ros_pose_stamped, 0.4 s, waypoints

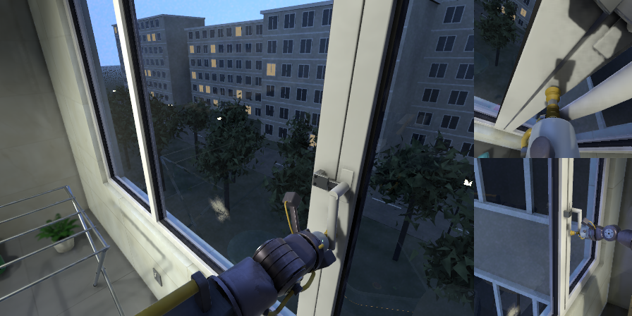R 857 492 1166, 78 57 -26, 55 -44 71, 40. Camera 610 102 1524, 12 91 -40, 99 -14 -2
pose: {position: {x: 0.8572, y: 0.4915, z: 1.1660}, orientation: {x: 0.591, y: 0.528, z: 0.607, w: 0.059}}
gripper: {position: 0.0400}

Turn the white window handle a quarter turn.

pose: {position: {x: 0.8830, y: 0.4572, z: 1.1758}, orientation: {x: 0.591, y: 0.528, z: 0.607, w: 0.058}}
